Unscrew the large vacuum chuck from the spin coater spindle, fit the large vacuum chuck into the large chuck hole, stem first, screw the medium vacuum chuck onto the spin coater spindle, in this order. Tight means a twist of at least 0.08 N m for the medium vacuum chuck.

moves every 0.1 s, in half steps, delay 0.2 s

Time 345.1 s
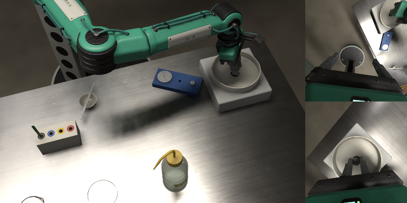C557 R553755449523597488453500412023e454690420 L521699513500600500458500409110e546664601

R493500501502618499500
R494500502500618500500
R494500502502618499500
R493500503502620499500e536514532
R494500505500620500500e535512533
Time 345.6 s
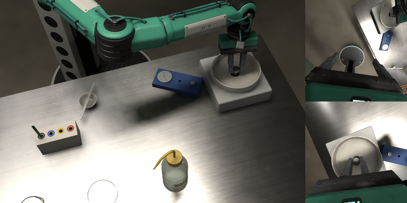C557 R552755448499597474400500503023e465690429 L521699513500600500458500409110e545664601

R494500505500618500500e527514527
R495500507502618499500e518520519
R495500507500618500500e510520512
R496500508500618500500e505518506
R498500507502618499500e496518495
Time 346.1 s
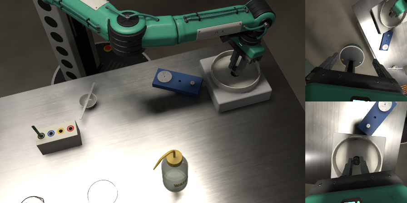C557 R550755449476597490459500591023e472693436 L521699513500600500458500409110e545664601

R499500508502618499500
R501500507500618500500
R501500507500618500500e470516473
R502500506502618499500
R504500505502618499500e455506464
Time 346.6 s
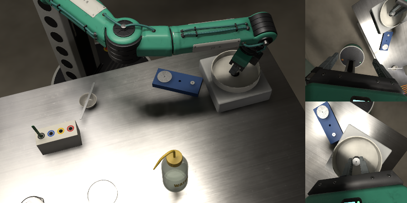C557 R551755450480597516564500577023e468697432 L521699513500600500458500409110e546663601

R503500503500618500500
R504500502500618500500
R504498502500618500500e457496473
R503498500500616500500
R503498500502612499500
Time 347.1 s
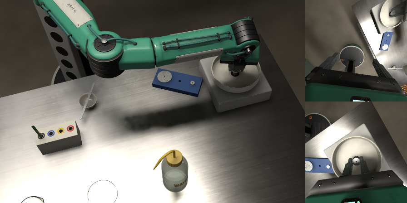C557 R552755451506597525597500477023e456699422 L521699513500600500458500409110e545664601

R500498500502576499500
R498498501500530500500e503492500
hold
hold
R498498504500490500510
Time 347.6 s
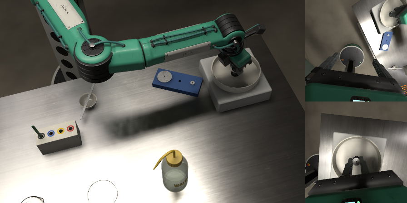C557 R553755450522597514553500415023e450696418 L521699512500600500458500409110e545664601

R498498504500474500509
R497498505500438500500
R495498504497404500500
R495500504497388500500e536508525
R494498505500384500500
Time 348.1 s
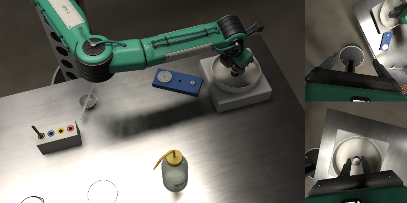C557 R552755450518597519571500430032e451697419 L521699513500600500458500409110e545664601

R494496505500382500500
R493498503498380501500e552498542
R493498501498380501500e555492546
R494496499497382500500
R494498499499382498500
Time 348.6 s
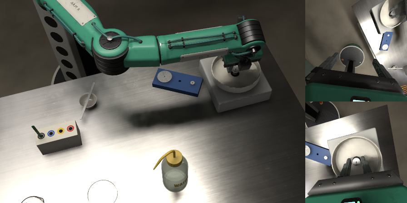C557 R551756451492597525595500530032e462698427 L521699512500600500458500409110e545664601

R495498497498382501500e535492536
R496498495498382501500
R497498497497382500500e521484519
R497498497499380498500
R499496496500380500500e500484500
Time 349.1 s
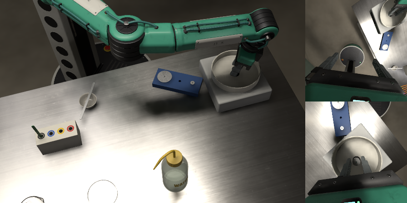C557 R550755450474597504515500599032e471696435 L521699513500600500458500409110e545663601

R501498494498382501500
R503496497498382501500
R504498499500382500500e479488481 Le500504500
R504498499500382500500
R503498500499382498500
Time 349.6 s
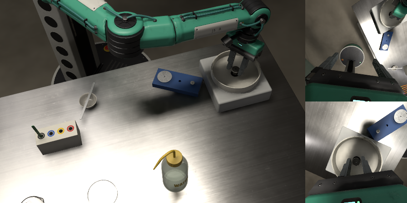C557 R551755448485597479418500557032e469692433 L521699513500600500458500409110e546663601

R504496502500382500500e462496469
R503496503500382500500
R504498505500382500500e462500472
R502500506500382500500
R502496506500382500500
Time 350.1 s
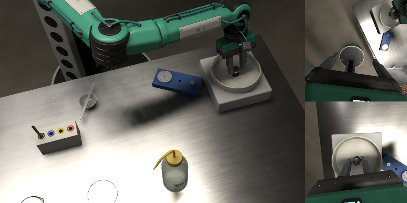C557 R552755448513597478413500451032e460689424 L521699513500600500458500409110e545663601

R501498507499384498500e473512486
R499498508499388498500
R499498506500424500500
R498498504500470500500
hold
